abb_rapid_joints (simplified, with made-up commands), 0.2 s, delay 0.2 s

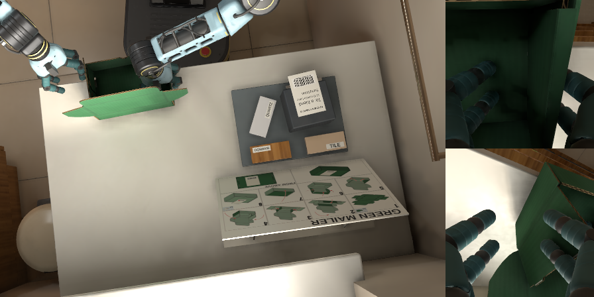R joints 31 59 -55 114 57 -67 -75, 438 -203 919, 22 23 -95, -55 83 7, 47, tips 19 -31 131, 19 31 131, -19 31 131, -19 -31 131. L joints 49 14 -85 78 51 -82 -12, 413 31 820, -1 7 -100, -20 98 7, 47, tips 19 31 131, 19 -32 131, -19 -31 131, -19 31 131. Torso joints 811. Base. Camera 752 208 2134, -12 0 -99, -3 100 0
T_ROB_R: MoveAbsJ [31.3,58.9,-54.6,114.4,57.4,-66.6,-75.1], v10, fine, tool0;
T_ROB_R: g_MoveTo 46.7;
T_ROB_R: Set_thumb [18.8,-31.5,130.8];
T_ROB_R: Set_index [18.6,31.5,130.9];
T_ROB_R: Set_middle [-18.6,31.2,131.0];
T_ROB_R: Set_ring [-18.6,-31.3,131.1];
T_ROB_L: MoveAbsJ [49.1,14.0,-84.5,78.0,50.8,-81.5,-12.0], v10, fine, tool0;
T_ROB_L: g_MoveTo 47.0;
T_ROB_L: Set_thumb [18.6,31.5,130.6];
T_ROB_L: Set_index [18.6,-31.7,131.2];
T_ROB_L: Set_middle [-18.6,-31.5,131.2];
T_ROB_L: Set_ring [-18.6,31.3,131.4];
Set_torso [810.6];
Set_base [0.0,0.0,0.0];

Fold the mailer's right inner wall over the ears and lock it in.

T_ROB_R: MoveAbsJ [33.4,53.9,-55.4,111.9,57.8,-71.7,-72.1], v100, fine, tool0;
T_ROB_R: g_MoveTo 46.5;
T_ROB_R: Set_thumb [18.8,-31.7,130.9];
T_ROB_R: Set_index [18.6,31.8,131.1];
T_ROB_R: Set_middle [-18.6,31.6,131.0];
T_ROB_R: Set_ring [-18.6,-31.3,131.4];
T_ROB_L: MoveAbsJ [48.9,12.9,-85.1,76.1,50.5,-81.6,-12.2], v40, fine, tool0;
T_ROB_L: g_MoveTo 55.9;
T_ROB_L: Set_thumb [18.6,31.8,130.8];
T_ROB_L: Set_index [18.6,-40.7,132.2];
T_ROB_L: Set_middle [-18.6,-34.5,132.2];
T_ROB_L: Set_ring [-18.6,31.2,131.4];
